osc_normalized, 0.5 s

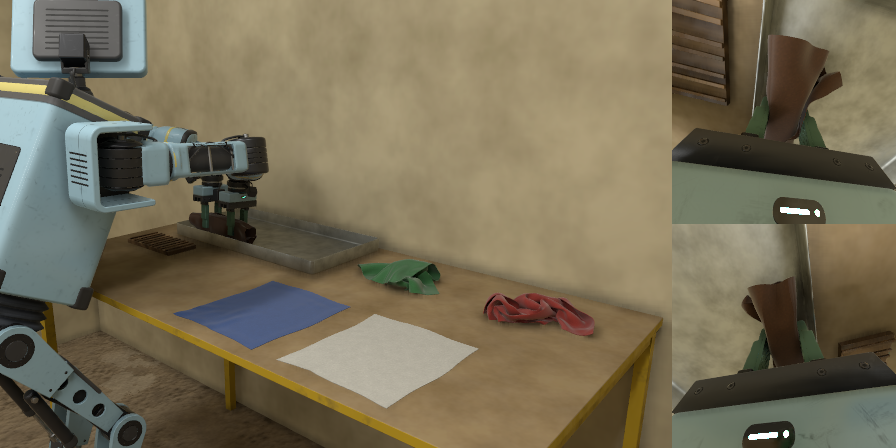R 560 -35 851, -9 0 -100, -100 0 9, 36. L 559 84 853, -8 -1 -100, 100 0 -8, 36. Base. Camera -660 -1459 1366, 74 62 -26, 65 -76 1

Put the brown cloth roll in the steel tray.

[0.004, 0.001, -0.021, -0.001, 0.023, -0.002, 0.44, 0.005, 0.001, -0.021, 0.000, 0.021, 0.001, 0.46, 0.000, 0.000, 0.000]
